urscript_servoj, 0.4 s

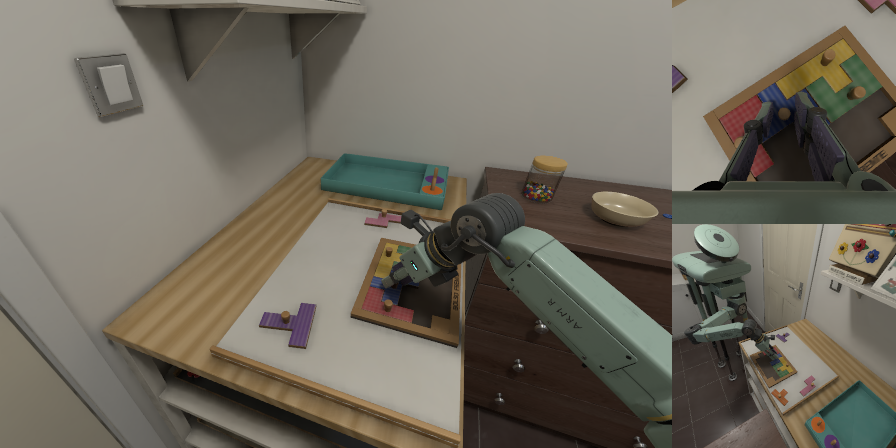R joints 82 86 -71 119 -83 74 -2, 706 -86 854, 43 35 -83, 63 -77 0, 28. Torso joints 533. Base. Camera 245 6 1282, 83 5 -55, 6 -100 0
servoj([1.4354, 1.5071, -1.2359, 2.0829, -1.4428, 1.2981, -0.0303])
rq_move(195)
set_torso([0.533])
set_base([0.000, 0.000, 0.0000])

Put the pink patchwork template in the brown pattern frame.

servoj([1.4308, 1.5215, -1.2164, 2.0746, -1.4240, 1.3083, -0.0278])
rq_move(192)
set_base([0.000, 0.000, -0.0001])
